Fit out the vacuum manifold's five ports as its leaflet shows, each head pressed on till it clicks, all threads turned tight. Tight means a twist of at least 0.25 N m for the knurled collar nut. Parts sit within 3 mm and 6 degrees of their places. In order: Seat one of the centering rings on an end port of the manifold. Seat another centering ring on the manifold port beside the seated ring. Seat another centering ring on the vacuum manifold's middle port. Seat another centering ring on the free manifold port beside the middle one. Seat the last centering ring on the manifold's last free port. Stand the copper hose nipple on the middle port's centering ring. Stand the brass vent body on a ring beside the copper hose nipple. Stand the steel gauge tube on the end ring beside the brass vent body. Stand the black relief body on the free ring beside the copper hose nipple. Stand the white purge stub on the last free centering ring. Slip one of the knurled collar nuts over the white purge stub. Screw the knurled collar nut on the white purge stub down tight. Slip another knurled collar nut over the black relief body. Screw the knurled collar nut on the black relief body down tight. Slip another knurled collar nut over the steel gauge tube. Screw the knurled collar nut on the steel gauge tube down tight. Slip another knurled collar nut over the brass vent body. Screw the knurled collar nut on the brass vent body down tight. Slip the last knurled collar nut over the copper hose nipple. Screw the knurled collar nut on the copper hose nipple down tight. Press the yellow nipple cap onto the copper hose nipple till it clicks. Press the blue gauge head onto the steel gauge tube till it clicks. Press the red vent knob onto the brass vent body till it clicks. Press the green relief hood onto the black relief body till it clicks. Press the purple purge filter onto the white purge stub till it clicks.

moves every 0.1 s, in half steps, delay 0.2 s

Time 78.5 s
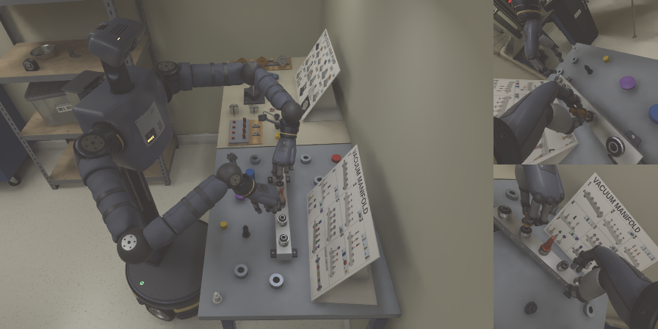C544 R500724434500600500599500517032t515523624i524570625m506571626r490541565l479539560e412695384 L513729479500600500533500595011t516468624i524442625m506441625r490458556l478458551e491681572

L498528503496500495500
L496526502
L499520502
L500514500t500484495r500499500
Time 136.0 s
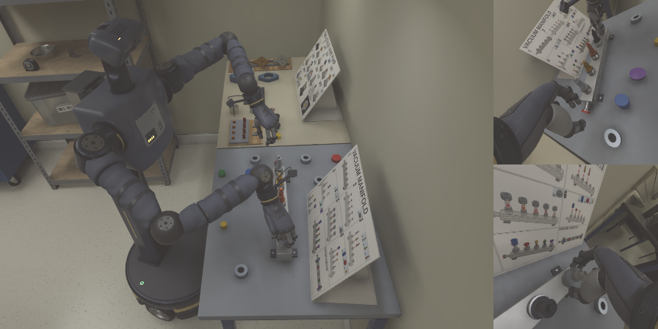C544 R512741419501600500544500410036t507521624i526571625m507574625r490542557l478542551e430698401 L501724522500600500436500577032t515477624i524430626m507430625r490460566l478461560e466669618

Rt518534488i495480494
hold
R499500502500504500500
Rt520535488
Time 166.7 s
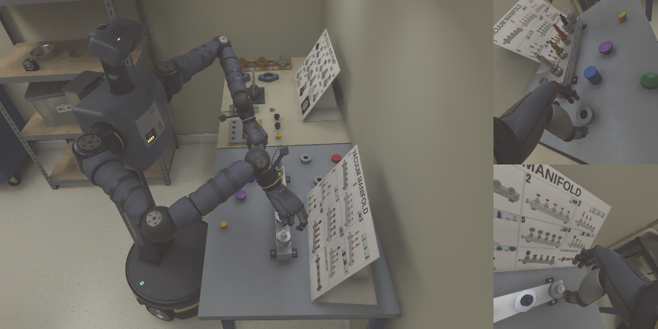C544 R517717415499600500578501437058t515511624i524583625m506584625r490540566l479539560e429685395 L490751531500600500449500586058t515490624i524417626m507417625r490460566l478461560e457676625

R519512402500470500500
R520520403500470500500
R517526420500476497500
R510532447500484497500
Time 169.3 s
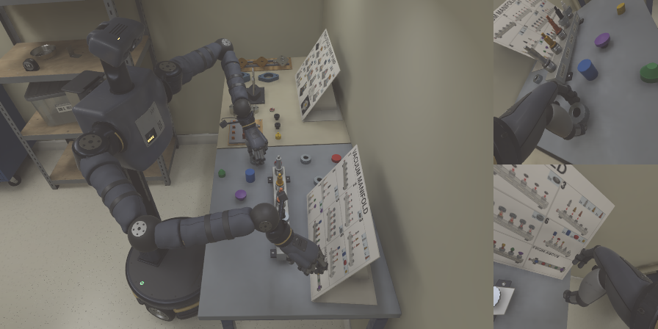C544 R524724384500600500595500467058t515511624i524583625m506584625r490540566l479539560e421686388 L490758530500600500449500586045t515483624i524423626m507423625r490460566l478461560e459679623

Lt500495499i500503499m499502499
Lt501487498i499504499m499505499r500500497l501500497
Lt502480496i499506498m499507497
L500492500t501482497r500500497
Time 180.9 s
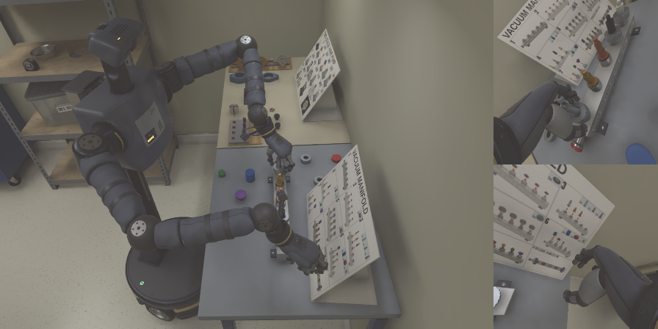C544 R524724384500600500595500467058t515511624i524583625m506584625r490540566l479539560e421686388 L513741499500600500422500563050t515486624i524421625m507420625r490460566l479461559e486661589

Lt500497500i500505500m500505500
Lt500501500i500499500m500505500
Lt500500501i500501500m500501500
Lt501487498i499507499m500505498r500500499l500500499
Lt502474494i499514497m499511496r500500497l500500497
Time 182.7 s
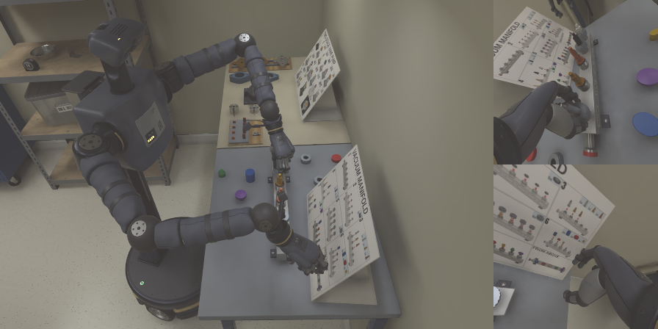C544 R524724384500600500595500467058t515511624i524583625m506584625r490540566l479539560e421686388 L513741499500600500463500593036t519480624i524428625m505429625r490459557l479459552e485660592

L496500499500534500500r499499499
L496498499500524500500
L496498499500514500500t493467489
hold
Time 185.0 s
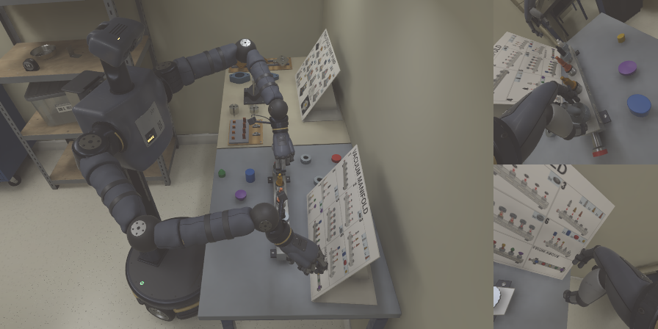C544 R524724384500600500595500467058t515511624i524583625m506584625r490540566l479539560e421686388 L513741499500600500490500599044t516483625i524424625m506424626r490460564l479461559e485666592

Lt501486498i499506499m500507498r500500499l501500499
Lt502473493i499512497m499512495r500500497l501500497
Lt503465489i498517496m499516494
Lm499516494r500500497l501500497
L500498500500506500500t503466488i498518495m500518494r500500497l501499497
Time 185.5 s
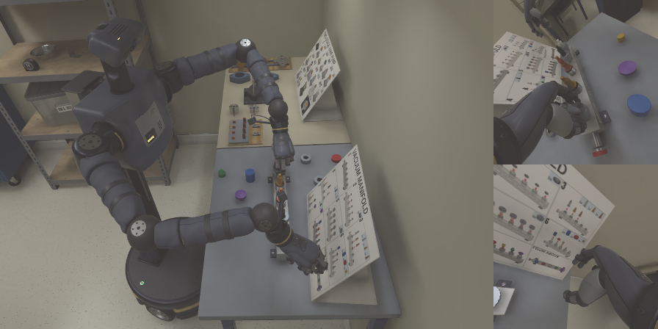C544 R524724384500600500595500467058t515511624i524583625m506584625r490540566l479539560e421686388 L513741499500600500490500599038t515480624i524427625m506427625r490460564l479461558e485666592

L500498500500518500500r500500497
L498498499500526500500t501469490i498517496m500516495r500500497l500500498
L498498499500530500500t500466488i498519495m499517494r500499497l500500498
L496498499500534500500l500500498
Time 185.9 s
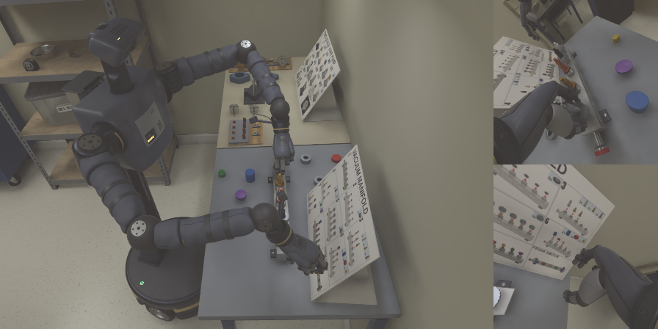C544 R524724384500600500595500467058t515511624i524583625m506584625r490540566l479539560e421686388 L513741499500600500498500600037t518480624i524427625m506428625r490460561l479460554e485668592

L496498499500534500500t498466488r500499498l500499498
L497498500500532500500t496466488e508510483
L497498500500528500500t494467489r499499498l500499499
L497498500500520500500
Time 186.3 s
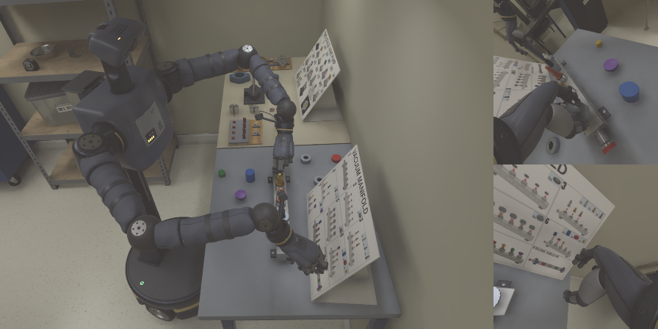C544 R524724384500600500595500467058t515511624i524583625m506584625r490540566l479539560e421686388 L513741499500600500521500598035t522479624i523427625m504429625r490459558l479460552e486672590

Lt491467489m502514495r500499499l500499499
hold
Lt490467489r500498499
hold
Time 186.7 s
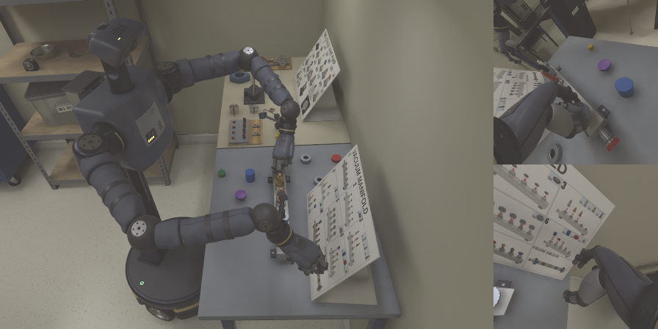C544 R524724384500600500595500467058t515511624i524583625m506584625r490540566l479539560e421686388 L514741499500600500531500595035t521479624i523427625m504430625r490457556l478458551e487673588

Lt494483496i500510498m501507498r499500500
Lt501500500i500500501m500501500r500501500
Lt501501500i500498500m500499500
Lt500502500i500497500m500497500
Lt500503500i500496500m500497500
Lt498504500i500496500m501496500r500501502l500501501
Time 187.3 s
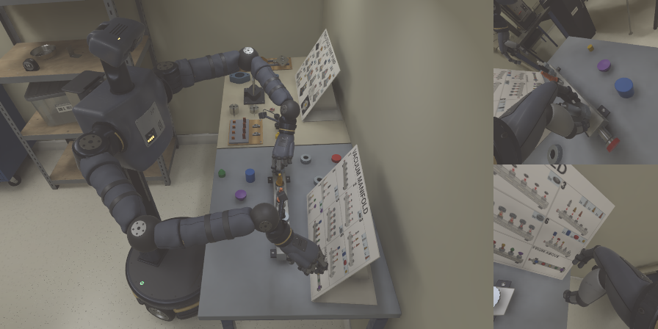C544 R524724384500600500595500467058t515511624i524583625m506584625r490540566l479539560e421686387 L513741499500600500532500595040t522481624i523426626m504428625r490458556l478458551e487673588

Lt496503500i500499500m501496500r500501503l500501503
Lt495501500m502498500r500501507l501502506
Lt496499500r500501506l500500504
Lt497499500l500500502
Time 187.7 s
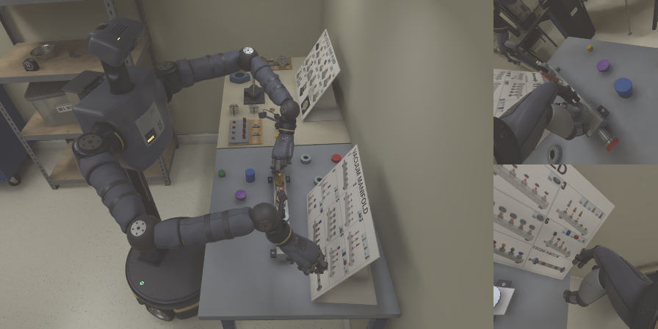C544 R524724384500600500595500467058t515511624i524583625m506584625r490540566l479539560e421686388 L513741499500600500533500595047t519485624i524422626m505423626r490459558l478460553e487673588

Lr500500502l500500502
Lr500500502
Lr500500502
L500484500t499506500i500494500m500494500r500500502l500500502
L500458500
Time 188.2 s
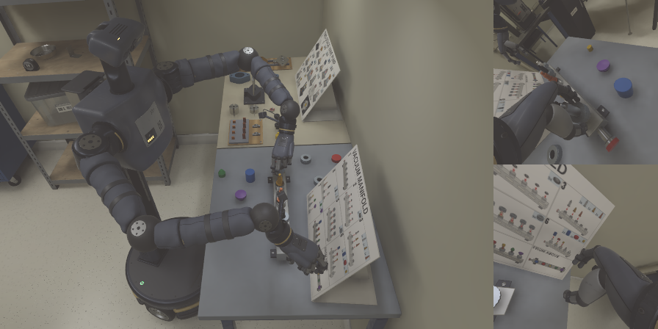C544 R524724384500600500595500467058t515511624i524583625m506584625r490540566l479539560e421686388 L513741499500600500533500595046t516484624i524423626m506423626r490460565l478460557e487673588

L500430500e498464503
L500408500l501501501e496456505
L510410510502492501500e491464516
L532436531500480500500e488470523
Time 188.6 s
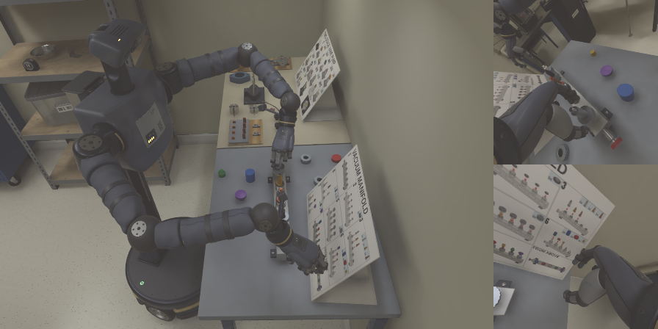C544 R524724384500600500595500467058t515511624i524583625m506584625r490540566l479539560e421686387 L513730499501600500533500595057t515490625i524417626m506417625r490460566l478460559e487669589

L548474549500470500500
L558504556500464500500
L560528557500462500500
L560542557500462500500
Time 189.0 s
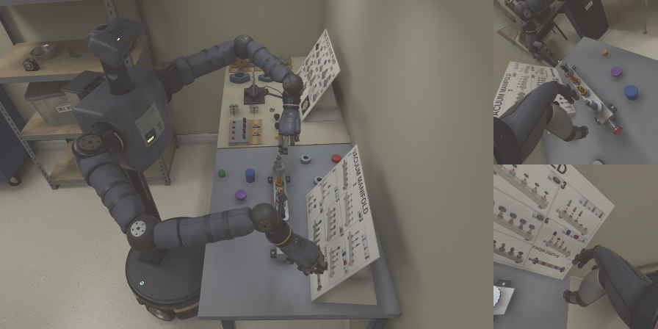C544 R524724384500600500595500467058t515511624i524583625m506584625r490540566l479539560e421686388 L521718506501600500516500599058t515490624i524417626m506417625r490460566l479461560e484663594

L556554555500464500500
L556568552500464500500e491516516
L551580548500466500500
L545584544501470498500
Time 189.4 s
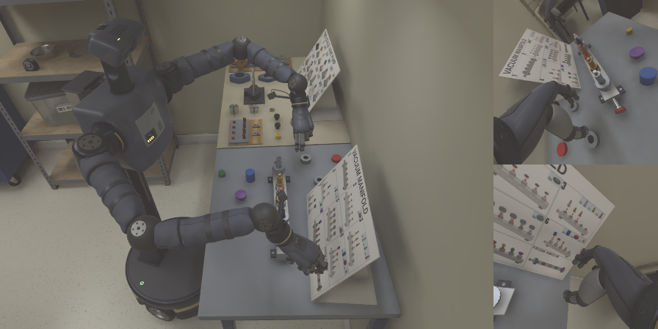C544 R524724384500600500595500467058t515511624i524583625m506584625r490540566l479539560e421686387 L534729519500600500488500599058t515490624i524417626m506417625r490460566l479461560e481667600

L533582532501476498500
L520568520501484498500
L508544509500490500500
L503518502
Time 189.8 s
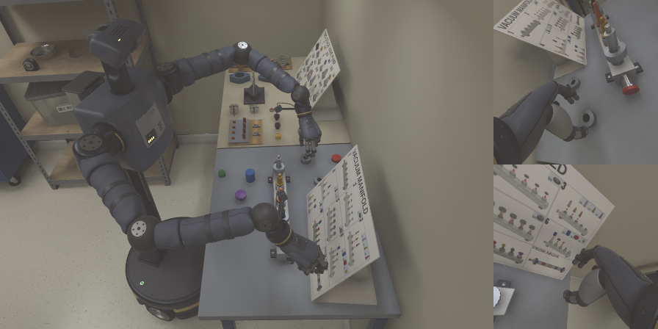C544 R524724384500600500595500467058t515511624i524583625m506584625r490540566l479539560e421686387 L542747527500600500467500594058t515490624i524417626m506417625r490460566l479461560e481673600

L500502500500500497500
hold
hold
L500510500
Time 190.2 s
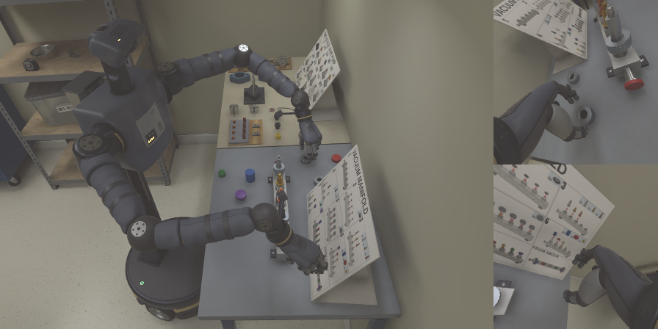C544 R524724384500600500595500467058t515511624i524583625m506584625r490540566l479539560e421686387 L543750528500600500465500594058t515490624i524417626m506417625r490460566l479461560e481675600

L497522500
L497528500e502508494
L498526499e503504492
L498522499
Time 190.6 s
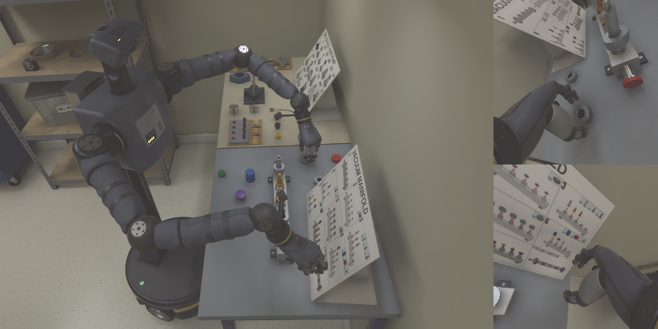C544 R524724384500600500595500467058t515511624i524583625m506584625r490540566l479539560e421686387 L543754528500600500465500594058t515490624i524417626m506417625r490460566l479461560e481677600

L500516500
hold
hold
hold
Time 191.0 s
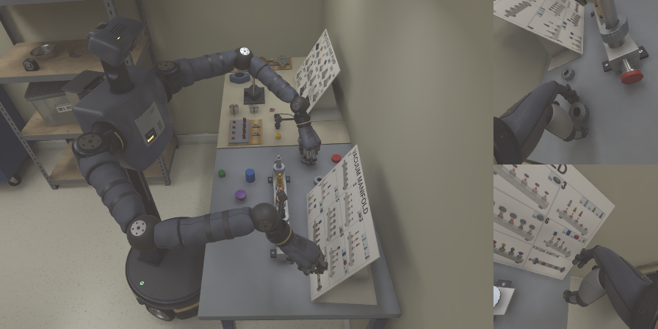C544 R524724384500600500595500467058t515511624i524583625m506584625r490540566l479539560e421685388 L543758528500600500465500594058t515490624i524417626m506417625r490460566l479461560e482678599

hold
Lt500495500i500504500m500504500
Lm500505500
Lt500495500i500504500m500505500
Lt500496500i500505500m500505500
Lt500496500i500505500m500505500
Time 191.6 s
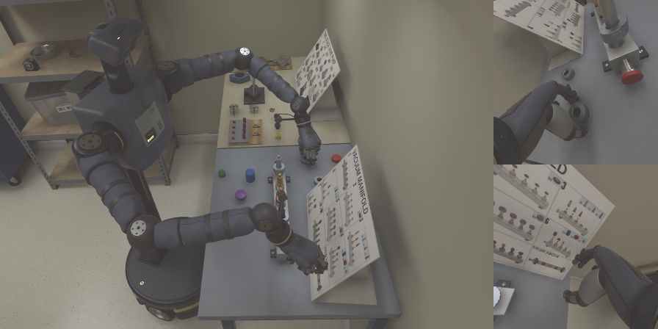C544 R524724384500600500595500467058t515511624i524583625m506584625r490540566l479539560e421685388 L543758528500600500465500594052t515487625i524420626m506420626r490460566l479461560e482678598

Lt500496500i500506500m500505500
Lt500496500i500506500m500505500
Lt500501500i500506500m500501500
Lt500497499i500503499m500502499
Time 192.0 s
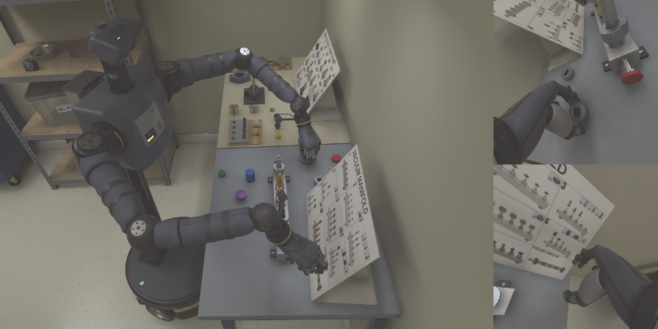C544 R524724384500600500595500467058t515511624i524583625m506584625r490540566l479539560e421685388 L543758528500600500465500594042t515482625i524425626m506426626r490460566l479461560e482678598

Lt501489498i500504498m500504498r500500498l500499498
Lt502482497i499506498m500507498r500500497l501500497
Lt501486498i499505499m500505499l501500497
L498498499t501488498i499506499m500506498r500500497l501500497
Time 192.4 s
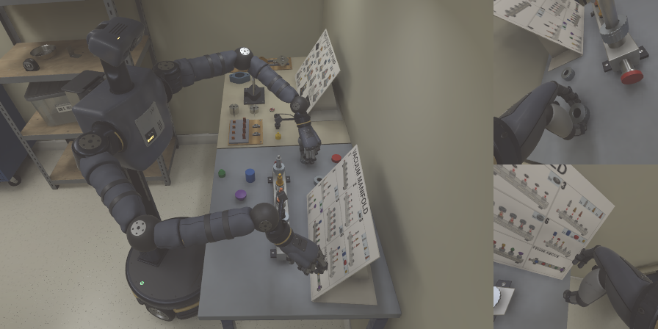C544 R524724384500600500595500467058t515511624i524583625m506584625r490540566l479539560e421685388 L543758528500600500465500594039t515482624i524428625m506428625r490460566l479461559e482678598

L498484499500498500500m500506498r500500497
L498464496500496500500r500500497l500500498
L491440486500490500500i499507499r500500497l500500498
L484422475500486500500
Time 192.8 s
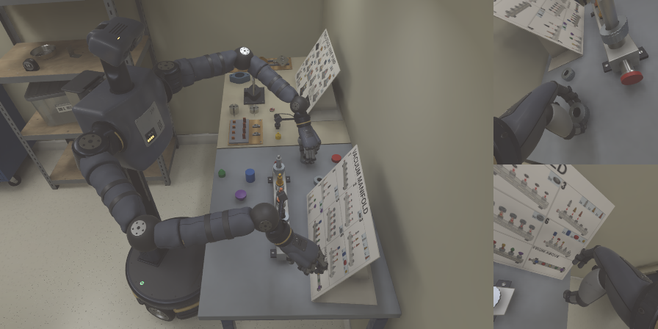C544 R524724384500600500595500467058t515511624i524583625m506584625r490540566l479539560e421685388 L543756528500600500464500593038t515481624i524428625m506428625r490460562l480461555e482677599

L476412465500480500500t501487498m500507499r500499497l500499498e496440505
L471414456500476500500t501485497i499508498m500507498e497432498
L465418446500472500500t501483497i499509499m500508498
L463424440500468503500i499509498r499499499l500499499
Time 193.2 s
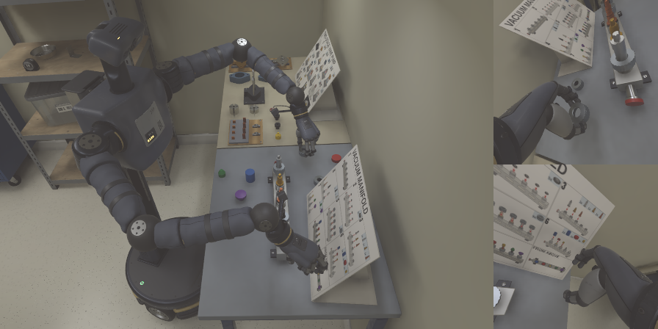C544 R524724384500600500595500467058t515511624i524583625m506584625r490540566l479539560e421685388 L540741523501600500455500589038t515481624i524428625m506428625r491460559l479460553e480667601

L459432434500466503500
L457444430500464500500r499499499l500499499
L456456429500464500500
L455466426499464502500e515458436
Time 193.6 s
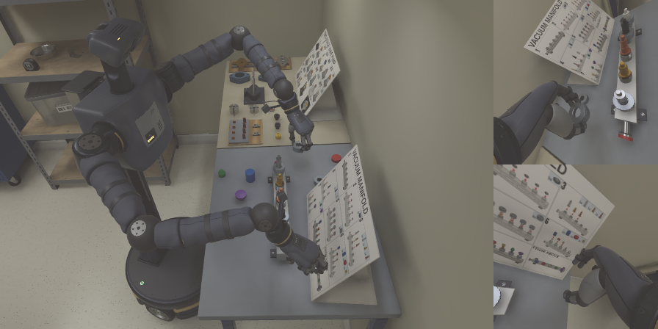C544 R524724384500600500595500467058t515511624i524583625m506584625r490540566l479539560e421686388 L532724510500600500436500577038t515481624i524429625m506428625r490459557l479459552e481654597

L455480426499464502500r500499499e517462428
L456494429500464500500e518472419
L457506430500466500500e519484412
L459518434500468500500e516492412
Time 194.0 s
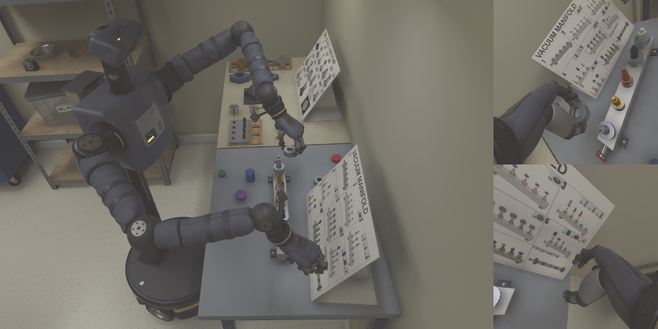C544 R524724384500600500595500467058t515511624i524583625m506584625r490540566l479539560e421686388 L522717494500600500418500557038t515481624i524429625m506428625r490458556l478458551e484645584

L469528452500474500500
L480532470500484500500
L491520488
L498506499499498502500
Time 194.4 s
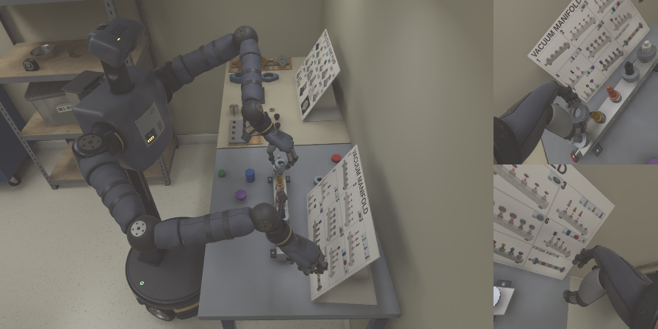C544 R524724384500600500595500467058t515511624i524583625m506584625r490540566l479539560e421686388 L514720481500600501407500536038t515481624i524429625m506428625r490458556l478458551e487643566

hold
hold
L501514498501500498500
L501532498502500497500
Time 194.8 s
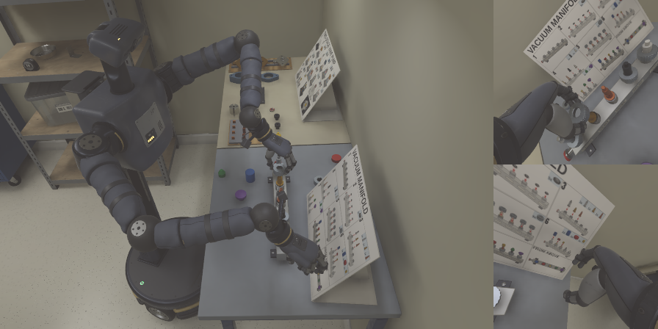C544 R524724384500600500595500467058t515511624i524583625m506584625r490540566l479539560e421686388 L513723479500600500406500533038t515481624i524429625m506428625r490458556l478458551e488644563

L500544500502500497500
L500548500502500497500
L500546500502500497500e506518482
L498542499502500497500
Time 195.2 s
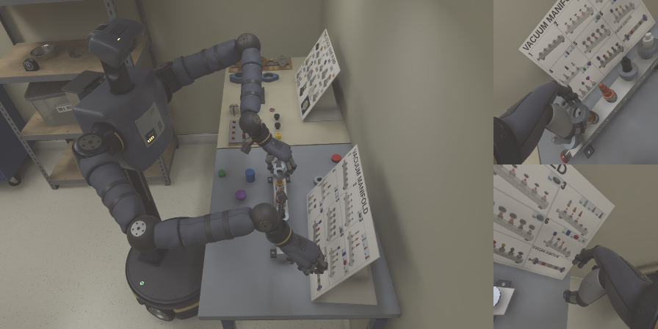C544 R524724384500600500595500467058t515511624i524583625m506584625r490540566l479539560e421686387 L513729479501600502406501533038t515481624i524429625m506428625r490458556l478458551e489648561

L498532499
L500522500500502500500
L500510503499512502500
L499504502499524502500
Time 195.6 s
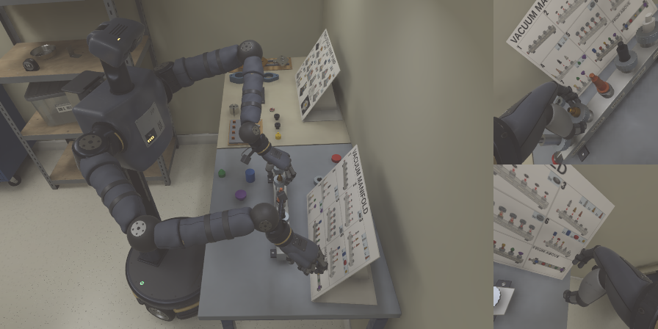C544 R524724384500600500595500467058t515511624i524583625m506584625r490540566l479539560e421686387 L513738479503600503406502533038t515481624i524429625m506428625r490458556l478458551e491652557

L499500502498530503500
L499500502498532503500
L500500500498532503500e496492525
L500500500498528503500
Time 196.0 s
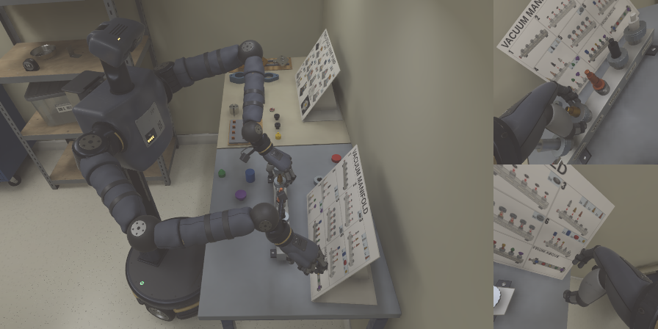C544 R524724384500600500595500467058t515511624i524583625m506584625r490540566l479539560e421686387 L513739479502600502412501547037t515481624i524428625m506428625r490458556l478458551e491653561

L500500500496516502500
L500500500497506500500
L500500500500502500500
hold
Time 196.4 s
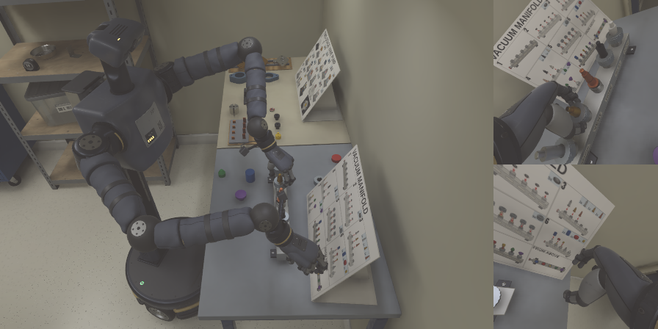C544 R524724384500600500595500467058t515511624i524583625m506584625r490540566l479539560e421686387 L513739479500600500422501563037t516481624i524428625m506428625r490458556l478458551e490653566

Lt499483496r500499500
Lt499487498i499506499m500506498
Lt500496500i500502500m500502500r500500499
Lt500501500i500499500m500499500r500501500
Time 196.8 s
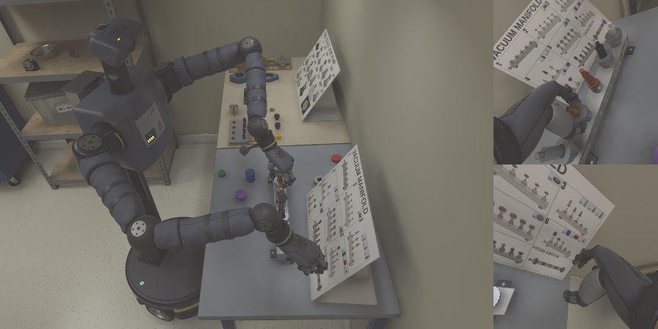C544 R524724384500600500595500467058t515511624i524583625m506584625r490540566l479539560e421686387 L513739479500600500423501563037t515481624i524428625m506428625r490457556l478458551e490653566

Lt500502500i500498500m500498500
Lt500503500i500497500m500497500
Lt500504500i500496500m500496500
Lt500511500i500488500m500488500r500500503l500500503
Lt500511500i500486500m500486500r500501504l500501503
Lr500502507l501502506
